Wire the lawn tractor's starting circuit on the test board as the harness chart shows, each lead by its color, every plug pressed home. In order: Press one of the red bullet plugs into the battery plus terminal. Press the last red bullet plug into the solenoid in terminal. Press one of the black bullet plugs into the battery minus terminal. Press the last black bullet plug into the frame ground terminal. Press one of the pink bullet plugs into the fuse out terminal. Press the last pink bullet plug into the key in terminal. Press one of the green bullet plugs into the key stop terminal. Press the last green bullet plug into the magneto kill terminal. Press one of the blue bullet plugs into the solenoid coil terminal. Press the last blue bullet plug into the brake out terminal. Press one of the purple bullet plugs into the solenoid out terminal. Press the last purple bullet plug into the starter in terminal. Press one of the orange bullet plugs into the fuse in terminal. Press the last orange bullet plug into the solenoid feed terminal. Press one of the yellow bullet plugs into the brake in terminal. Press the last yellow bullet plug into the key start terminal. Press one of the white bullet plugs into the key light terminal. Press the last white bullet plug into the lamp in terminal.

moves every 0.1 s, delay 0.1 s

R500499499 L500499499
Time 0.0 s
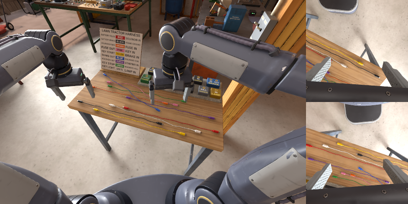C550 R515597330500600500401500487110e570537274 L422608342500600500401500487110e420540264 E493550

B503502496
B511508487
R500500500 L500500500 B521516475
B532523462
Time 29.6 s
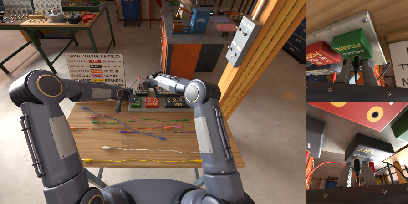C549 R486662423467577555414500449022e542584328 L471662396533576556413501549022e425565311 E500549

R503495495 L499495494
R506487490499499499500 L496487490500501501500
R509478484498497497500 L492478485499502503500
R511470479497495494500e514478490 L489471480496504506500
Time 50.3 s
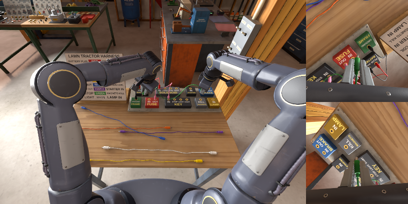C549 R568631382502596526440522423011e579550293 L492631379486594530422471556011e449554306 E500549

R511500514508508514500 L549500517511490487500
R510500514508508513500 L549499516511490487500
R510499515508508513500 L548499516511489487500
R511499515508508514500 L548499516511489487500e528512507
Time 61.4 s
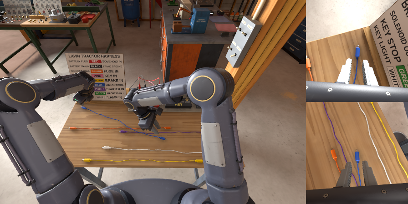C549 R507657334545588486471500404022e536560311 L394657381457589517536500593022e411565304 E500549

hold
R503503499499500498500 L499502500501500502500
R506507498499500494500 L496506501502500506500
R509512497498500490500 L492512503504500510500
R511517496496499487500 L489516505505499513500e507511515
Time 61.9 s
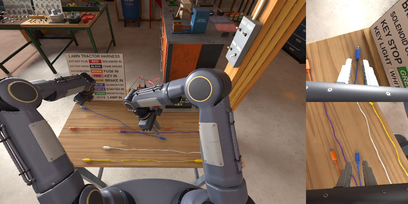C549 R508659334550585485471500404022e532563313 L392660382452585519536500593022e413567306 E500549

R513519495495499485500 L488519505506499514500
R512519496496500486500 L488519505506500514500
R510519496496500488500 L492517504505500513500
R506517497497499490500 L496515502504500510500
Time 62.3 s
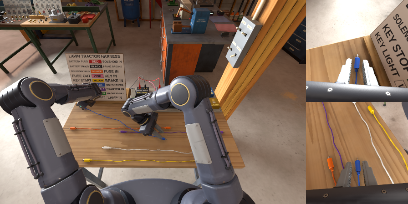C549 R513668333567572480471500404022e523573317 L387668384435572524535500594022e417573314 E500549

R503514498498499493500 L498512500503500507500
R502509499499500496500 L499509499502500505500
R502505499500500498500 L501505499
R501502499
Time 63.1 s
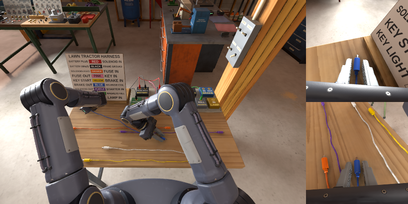C549 R514673332574564478472500404022e518579319 L386674384429565527535500593022e419577317 E500549

hold
L500499498
hold
hold
hold
R501499499500500500478 L500499499500500500478
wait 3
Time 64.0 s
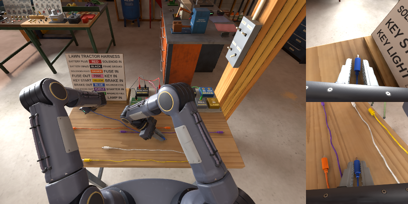C549 R514673332574564478472500404012e518579319 L386674384429565527535500594020e419577317 E500549

hold
R501500499
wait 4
L502499500
hold
hold
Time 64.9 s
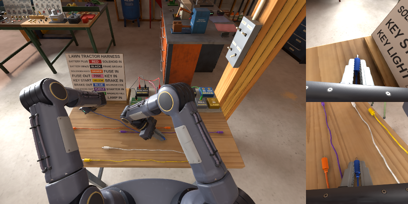C549 R514673332574564478472500404011e518579319 L386674385429565527535500594011e419577317 E500549

hold
R501494499501501501500 L501493499501499499500
R502487500503502503500 L503486499502497497500
R507478504505503506500 L510477500503495493500
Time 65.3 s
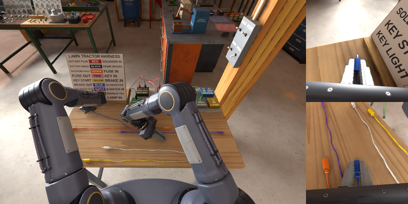C549 R514671332572566479471501404011e520576318 L386671384430566526533498594011e419575316 E500549

R513473508507504508500 L520472502503493490500
R520471513508505509500 L532470505504492488500
R525472518509506510500 L541472507505491486500
R529474520510507511500 L546473508505490486500
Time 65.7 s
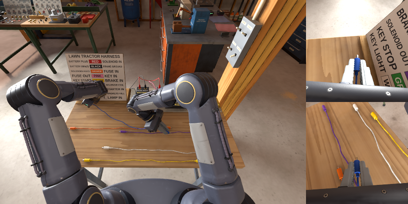C549 R522659338561577482463508407011e534563313 L398660387439576523521487597011e420568312 E500549

R530474521510506511500 L548473507505490486500
R529474521510506510500 L548473508505490486500e506496498
R528473521510506510500 L547473508505490485500
R528474522510506510500 L547474508505491485500
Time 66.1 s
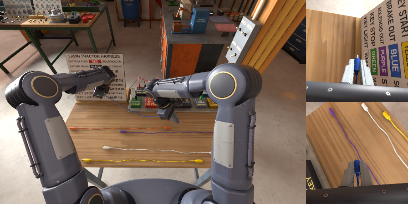C549 R534648348546588489453514413011e551553305 L419648391453586521502477597011e423565310 E500549

R529474522509506511500 L547473508505491486500
R529473522510506511500 L547473508505490486500
R529473522510506511500 L548474508505490486500
R528477523510506510500 L548477509505490486500
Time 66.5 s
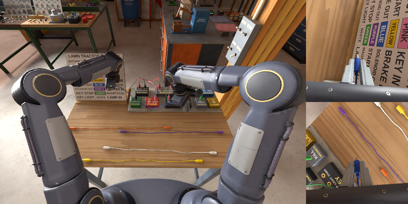C549 R546636358530595499442517420011e564547297 L439636395469592523482471594011e428563311 E500549

R529481526510506510500 L549481510505490485500
R530488530510506511500 L550488512505491485500
R531494534510506511500 L552494513505491486500
R531498536510507511500 L553499514505490486500e517513514
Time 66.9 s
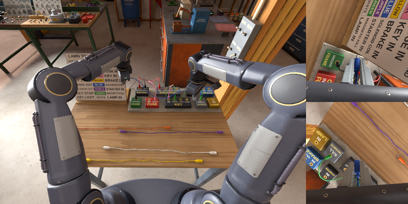C549 R559631372514598511432518429011e572548294 L461631401486596526462470588011e436565315 E500549

R531500537510507511500 L553500514506490485500
R530500537511506510500 L552500514506490485500
R530500537511506510500 L553500514506490485500
R531500537510506511500 L553500514505491486500
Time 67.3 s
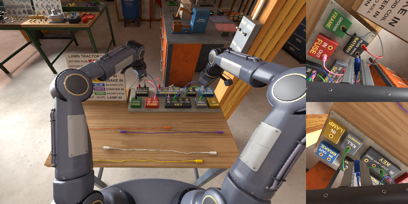C549 R572631388500597525423516439011e579553298 L484632408502594533443474578011e444570320 E500549

R532500539510506511500 L554499514505491485500
R531500539511506511500 L554499515506490485500
R531499538511506511500 L552499515506490485500
R531499537511507511500 L551499515506490485500
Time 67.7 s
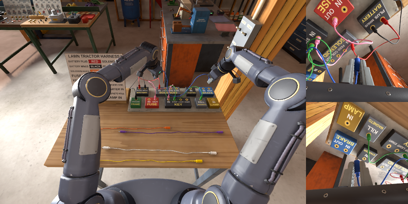C549 R586631406487591539415511448011e587564305 L508632415517589542428482567011e455576324 E500549

R530501537510507511500 L551501514506490485500
R525508531510506510500 L543508512505491486500
R519517525510506509500 L533517510505491487500
R510528515508505508500 L519529506505493489500e501515507
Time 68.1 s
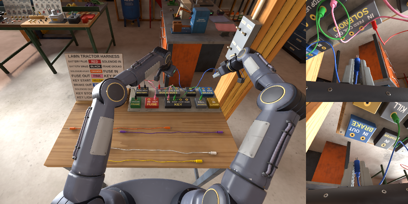C549 R598635420478582553410503457011e593578312 L527636421528581551416494554011e465583326 E500549

R502538507506503506500 L508539502504494491500
R498542502504502504500 L501542501502496494500
R498538500502501502500 L499538500501499497500
R499528499 L499529499
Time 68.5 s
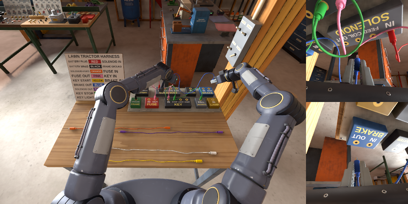C549 R599653422475577559408500461011e598586313 L529653422532576556413500549011e464589328 E500549

R498518499 L498518499
R498507499 L499507499
hold
hold
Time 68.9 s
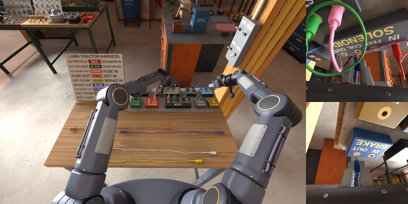C549 R598658422475577559408500461011e599589314 L529658422532576556413500549011e464591329 E500549

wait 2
L498499498
R498498498 L497499498
R497498498
L497499499
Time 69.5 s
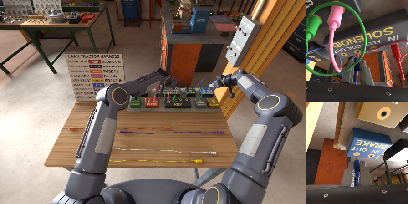C549 R598658422475577559408500461011e599588314 L529658422532576556413500549011e464591329 E500549

hold
hold
R500500499501501501500 L501500500
R500501499 L503502501
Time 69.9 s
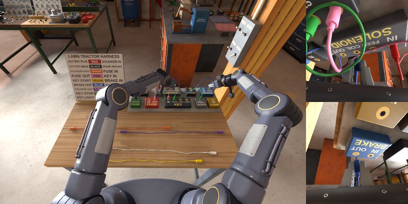C549 R598658422474576559408499461011e599588314 L529658422532576556413500549011e464591329 E500549

R499501498 L502503501
R498501498 L500503500
R499503499 L499503499
R499506499 L499506498
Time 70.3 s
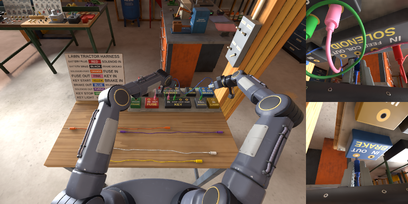C549 R598659422474576559408499461011e599589314 L530660423532576556413500549011e465593330 E500549

R499508499 L499509498
R499510498 L499510498
R499513499 L499514499
R499516499 L499517499499500500500
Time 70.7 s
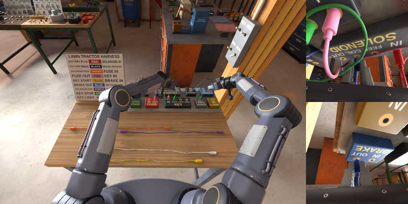C549 R598662423474575561408499462011e600591315 L530662424533575557413500549011e465594331 E500549

R499515499 L499516499
R499511499 L499513499
R499504498 L500507499
R499498498 L500501499
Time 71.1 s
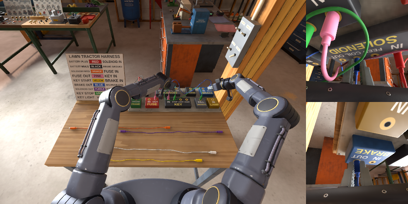C549 R598663423474575561408499462011e600592316 L530663424533575557413501549011e465594331 E500549

R499497498 L499500499
hold
R499496498 L499500499
hold
hold
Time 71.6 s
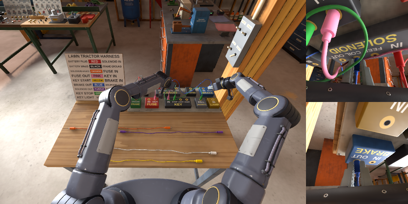C549 R598662422474576559408499461011e600591314 L530662423532576556413501549011e465594330 E500549

L499497499
L499494499
L499493499
L499492499
hold
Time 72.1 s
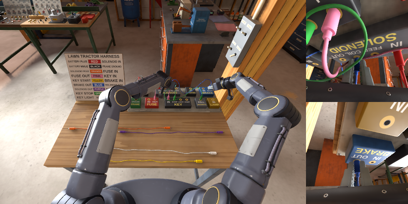C550 R598662422474576559408499461011e600590314 L530662422532577556413500549011e465593329 E500549

L499496499
L500500501
L500500503
L500500504
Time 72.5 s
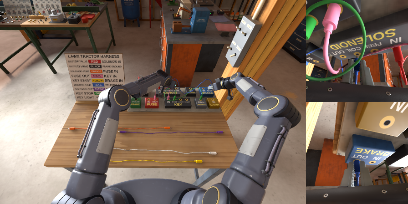C549 R598662422474576559408499461011e600590314 L530660424532576556413500549011e465594329 E500549

L499500504
L499499502
hold
L498498496
